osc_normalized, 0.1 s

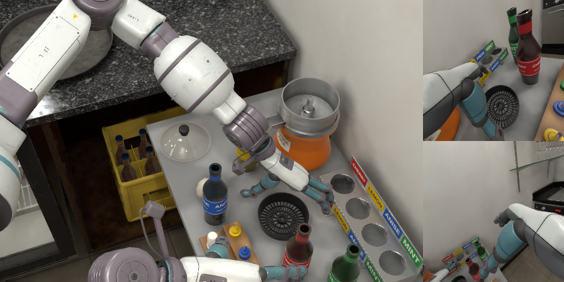R 631 -10 416, 49 56 -66, 82 -56 13, 119, tips 21 -14 152, 30 130 154, 6 130 155. L 760 307 71, -3 -12 -99, -96 28 -1, 119, tips 19 44 131, 30 -159 131, 6 -159 132. Camera 521 -435 1264, 5 63 -78, 100 -7 0

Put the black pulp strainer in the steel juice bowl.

[0.000, 0.000, 0.000, 0.000, 0.000, 0.000, -1.00, 0.000, 0.000, 0.000, 0.000, 0.000, 0.000, 0.000, 0.000, 0.000, 0.002, -0.001, -0.007, 0.000, 0.000, 0.000, -1.00, -0.002, -0.024, 0.019, 0.000, 0.015, 0.022, 0.000, 0.017, 0.025]
